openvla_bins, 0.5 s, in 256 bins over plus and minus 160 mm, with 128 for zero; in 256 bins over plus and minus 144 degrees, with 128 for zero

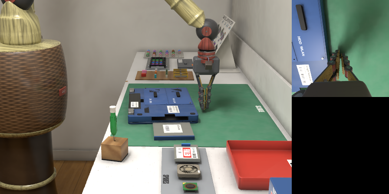R 221 25 1616, 0 96 28, 100 0 1, 4. Base. Camera 511, -1 -96 -28

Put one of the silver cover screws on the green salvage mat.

128 133 130 128 128 128 37 128 128 128
